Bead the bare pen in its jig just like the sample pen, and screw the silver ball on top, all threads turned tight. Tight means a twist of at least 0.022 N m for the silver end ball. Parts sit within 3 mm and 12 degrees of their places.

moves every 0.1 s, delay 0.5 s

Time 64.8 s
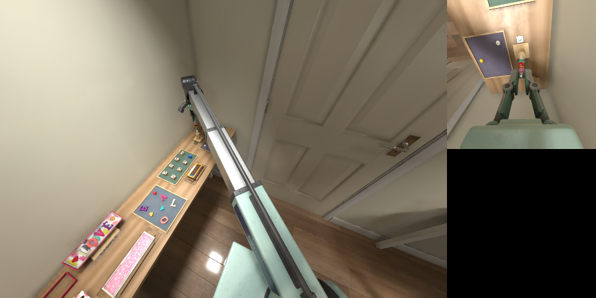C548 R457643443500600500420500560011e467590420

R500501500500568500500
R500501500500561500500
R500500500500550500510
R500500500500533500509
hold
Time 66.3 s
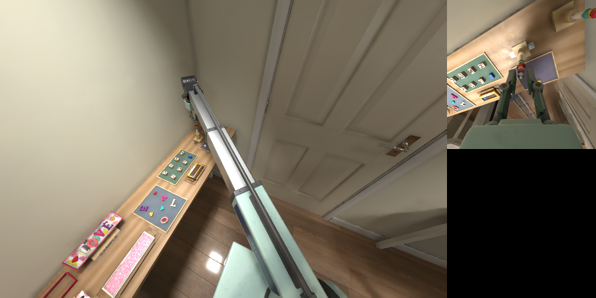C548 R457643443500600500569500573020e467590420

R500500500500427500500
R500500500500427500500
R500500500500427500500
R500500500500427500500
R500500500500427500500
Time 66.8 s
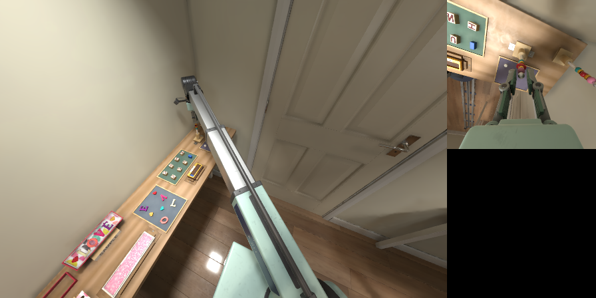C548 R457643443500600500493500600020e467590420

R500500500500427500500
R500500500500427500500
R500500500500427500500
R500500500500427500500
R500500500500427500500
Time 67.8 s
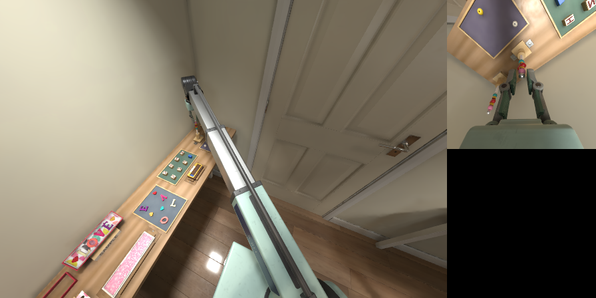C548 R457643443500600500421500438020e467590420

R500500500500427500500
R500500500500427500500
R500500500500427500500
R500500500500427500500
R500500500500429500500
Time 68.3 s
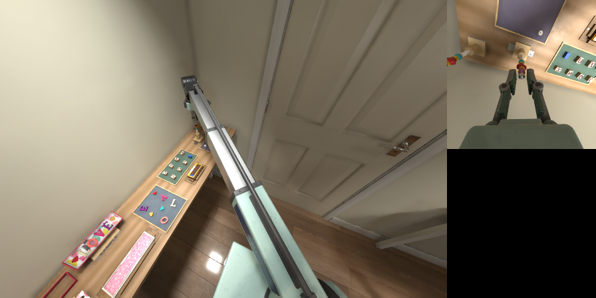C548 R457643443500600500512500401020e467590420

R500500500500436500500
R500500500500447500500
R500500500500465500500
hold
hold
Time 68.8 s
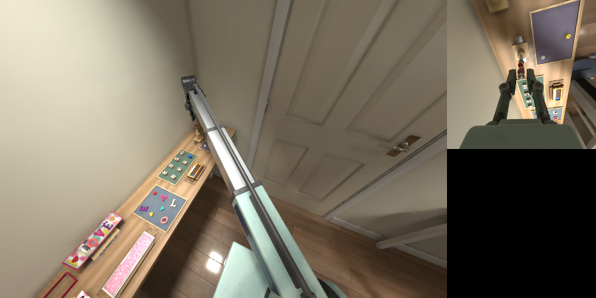C548 R457643443500600500592500460020e467590420

R500500500500498500486
hold
hold
hold
hold
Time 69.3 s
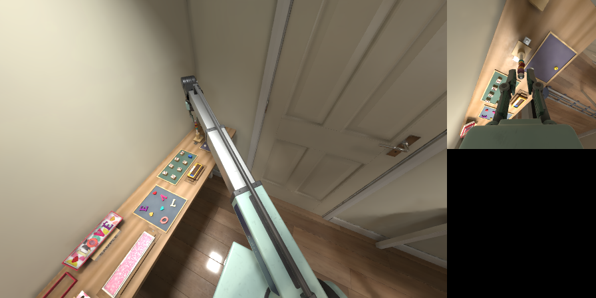C548 R457643443500600500599500517020e467590420

hold
hold
hold
R500500500500508500500
R500500500500516500500
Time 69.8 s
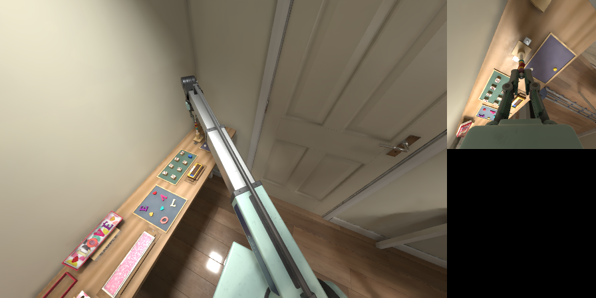C548 R457643443500600500598500518011e467590420

R500500500500528500500
R500500500500538500500
R500500500500551500500
R500500500500560500500
R500500500500566500500
R500500500500569500500
R500500500500570500500
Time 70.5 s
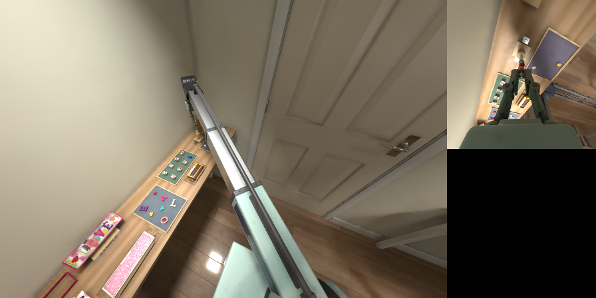C548 R457643443500600500600500491011e467590420

R500500500500570500500
R500500500500570500500
R500500500500570499500
R500500500500570499500
R500500500500570499500
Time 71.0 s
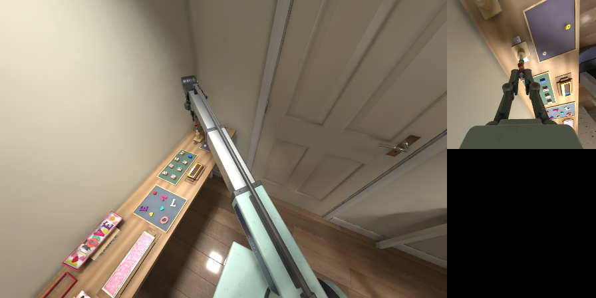C548 R457643443500600500555500416011e467590420

R500500500500570500500
R500500500500570500500
R500500500500570500500
R500500500500570500500
R500500500500570500500
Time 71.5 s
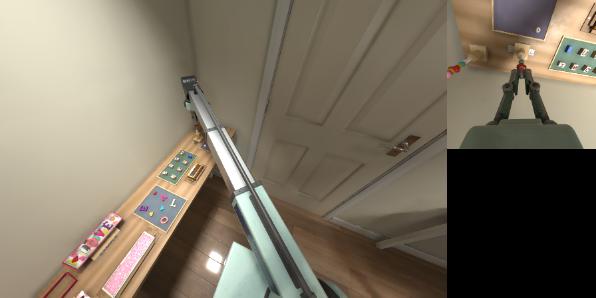C548 R457643443500600500460500408011e467590420

R500500500500570500500
R500500500500570500500
R500500500500570500500
R500500500500570500500
R500500500500570500500
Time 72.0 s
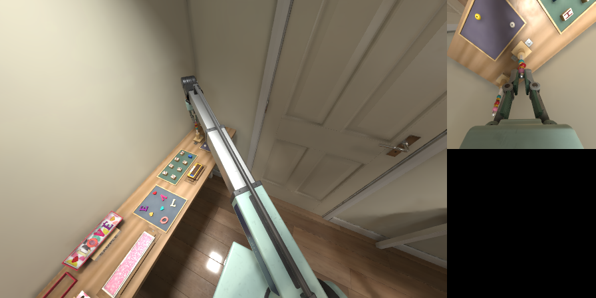C548 R457643443500600500401500484011e467590420

R500500500500570500500
R500500500500570500500
R500500500500570500500
R500500500500570500500
R500500500500570500500
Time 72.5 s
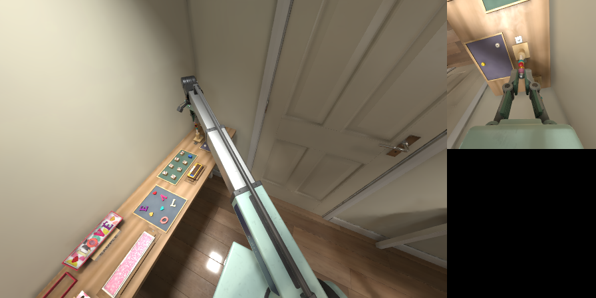C548 R457643443500600500432500574011e467590420

R500500500500569500500
R500500500500561500500
R500500500500551500510
R500500500500533500509
hold
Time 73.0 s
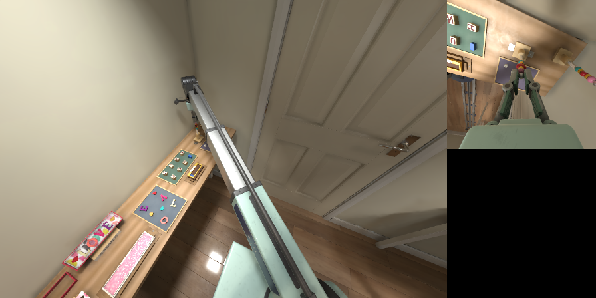C548 R457643443500600500525500597011e467590420

hold
R500500500500500500500
R500500500500490500500
R500500500500477500500
R500500500500459500500
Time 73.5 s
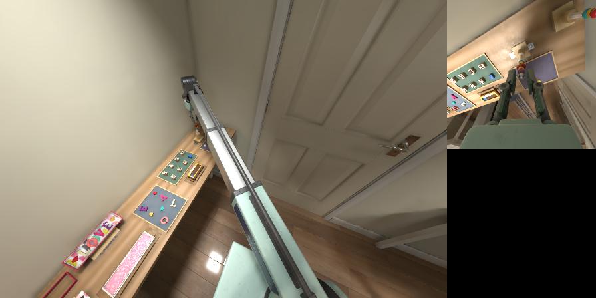C548 R457643443500600500578500562020e467590420

R500500500500445500500
R500500500500435500500
R500500500500430500500
R500500500500428500500
R500500500500427500500
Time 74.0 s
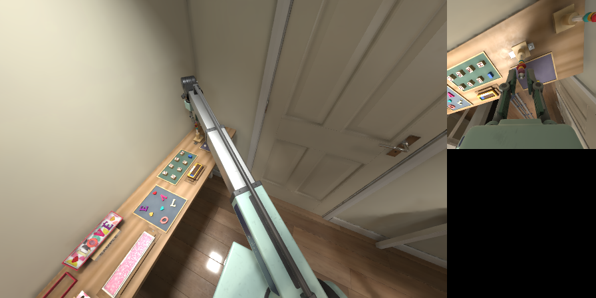C548 R457643443500600500564500577020e467590420

R500500500500427500500
R500500500500427500500
R500500500500427500500
R500500500500427500500
R500500500500427500500
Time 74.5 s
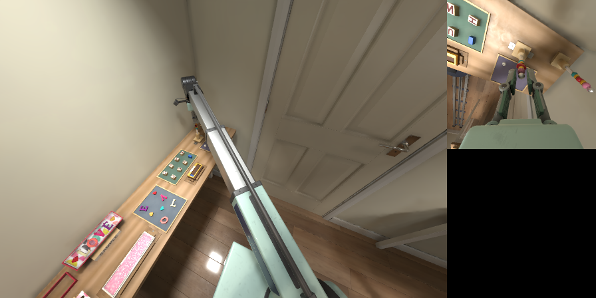C548 R457643443500600500473500596020e467590420

R500500500500427500500
R500500500500427499500
R500500500500428499500
R500500500500428500500
R500500500500427500500
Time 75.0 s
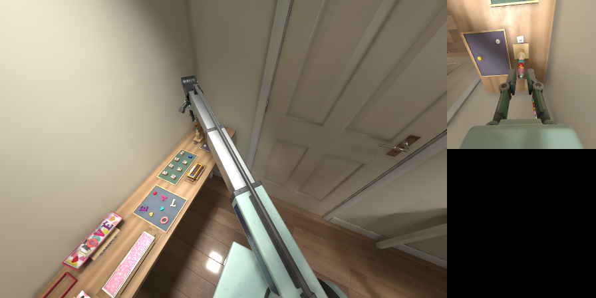C548 R457643443500600500403500526020e467590420

R500500500500427500500
R500500500500427500500
R500500500500427500500
R500500500500427500500
R500500500500427500500
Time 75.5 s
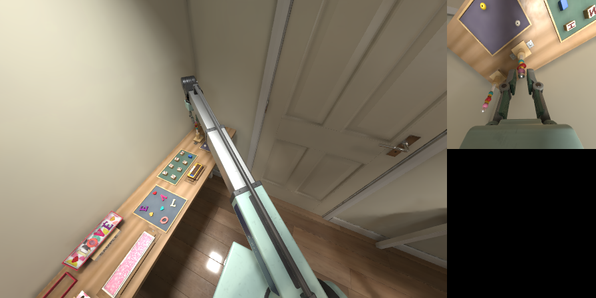C548 R457643443500600500428500431020e467590420

R500500500500427500500
R500500500500427500500
R500500500500427500500
R500500500500427500500
R500500500500429500500
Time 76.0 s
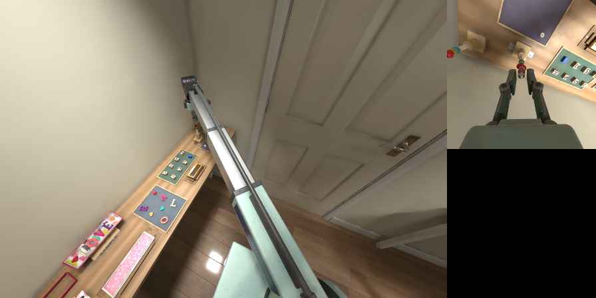C548 R457643443500600500512500401020e467590420

R500500500500436500500
R500500500500447500500
R500500500500466500500
R500500500500482500500
hold
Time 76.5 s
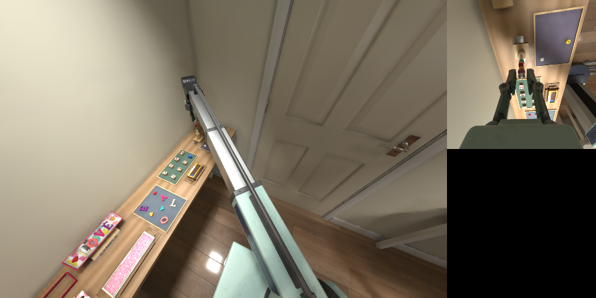C548 R457643443500600500595500469020e467590420

R500500500500498500486
hold
hold
hold
hold
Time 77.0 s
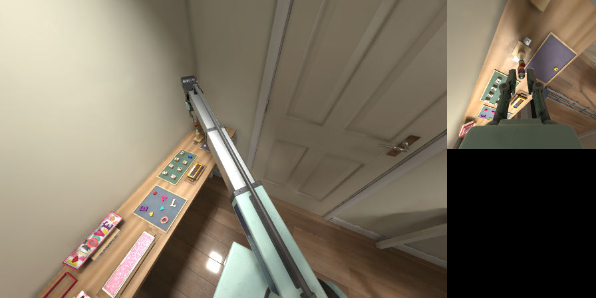C548 R457643443500600500599500517020e467590420

hold
R500500500500508500500
R500500500500516500500
R500500500500528500500
R500500500500538500500
R500500500500550500500
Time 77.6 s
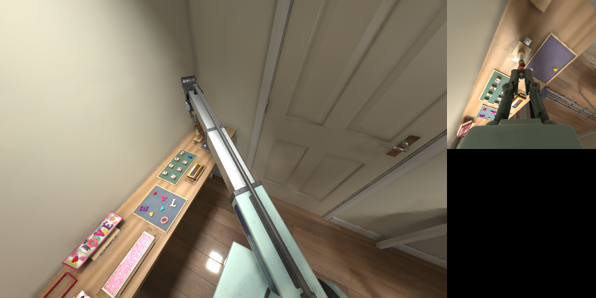C548 R457643443500600500598500517011e467590420

R500500500500560500500
R500500500500566500500
R500500500500569500500
R500500500500570500500
R500500500500570500500
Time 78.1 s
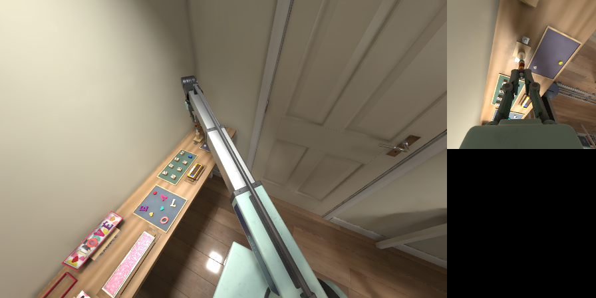C548 R457643443500600500599500484011e467590420

R500499500500570500500
R500499500500570500500
R500499500500570500500
R500500500500570500500
R500500500500570500500
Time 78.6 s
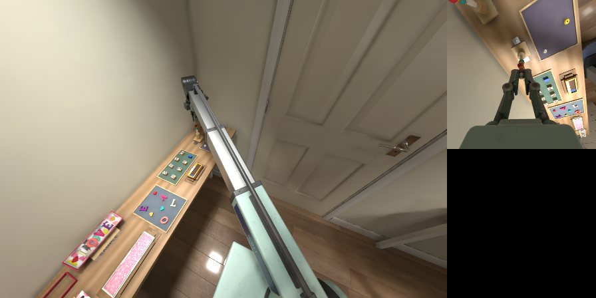C548 R457643443500600500546500411011e467590420

R500500500500570500500
R500500500500570500500
R500500500500570500500
R500500500500570500500
R500500500500570500500
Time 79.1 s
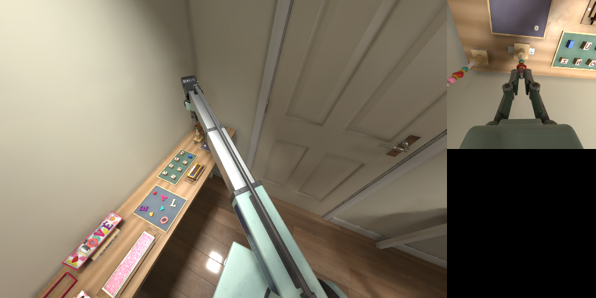C548 R457643443500600500451500413011e467590420

R500500500500570500500
R500500500500570500500
R500500500500570500500
R500500500500570500500
R500500500500570500500
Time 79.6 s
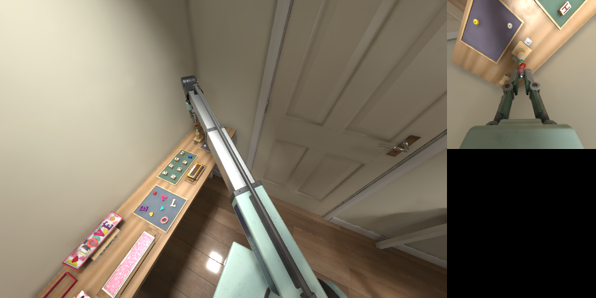C548 R457643443500600500400500494011e467590420

R500500500500570500500
R500500500500570500500
R500500500500570500500
R500500500500570500500
R500500500500569500500
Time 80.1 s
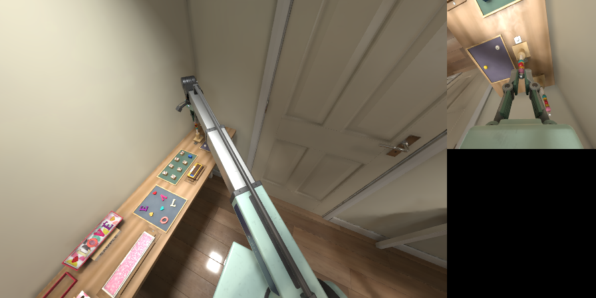C548 R457643443500600500440500580011e467590420

R500500500500561500500
R500500500500551500510
R500500500500533500509
hold
hold
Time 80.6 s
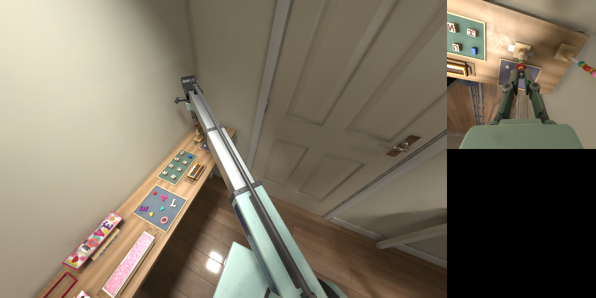C548 R457643443500600500534500594011e467590420

R500500500500500500500
R500500500500490500500
R500500500500479500500
R500500500500463500500
R500500500500449500500
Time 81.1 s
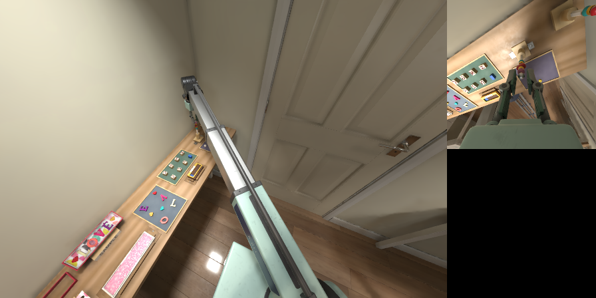C548 R457643443500600500579500562020e467590420

R500500500500440500500
R500500500500435500500
R500500500500433500500
R500500500500433500500
R500500500500433500500
